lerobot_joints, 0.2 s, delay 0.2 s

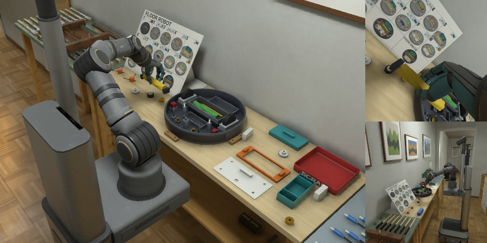R joints -99 48 -62 86 16 44 49, 410 395 140, 0 -1 -100, 100 -3 0, 21, tips 13 22 104, 18 54 105, 3 55 105. Torso joints 557. Base. Camera -392 -712 922, 53 61 -59, 76 -65 1
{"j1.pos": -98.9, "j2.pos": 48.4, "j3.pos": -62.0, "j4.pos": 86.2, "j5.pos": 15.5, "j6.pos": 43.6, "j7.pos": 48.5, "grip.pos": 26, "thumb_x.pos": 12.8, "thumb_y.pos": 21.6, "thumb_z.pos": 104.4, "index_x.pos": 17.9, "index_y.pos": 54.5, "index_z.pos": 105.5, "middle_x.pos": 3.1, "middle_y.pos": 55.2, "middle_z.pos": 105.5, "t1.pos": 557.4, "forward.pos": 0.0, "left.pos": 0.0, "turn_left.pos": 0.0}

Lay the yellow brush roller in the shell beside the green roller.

{"j1.pos": -85.4, "j2.pos": 39.2, "j3.pos": -59.0, "j4.pos": 96.1, "j5.pos": 14.8, "j6.pos": 32.7, "j7.pos": 31.5, "grip.pos": 7, "thumb_x.pos": 13.7, "thumb_y.pos": 32.8, "thumb_z.pos": 101.7, "index_x.pos": 17.5, "index_y.pos": 46.9, "index_z.pos": 103.4, "middle_x.pos": 3.2, "middle_y.pos": 51.5, "middle_z.pos": 104.3, "t1.pos": 557.3, "forward.pos": 0.0, "left.pos": 0.0, "turn_left.pos": 0.0}
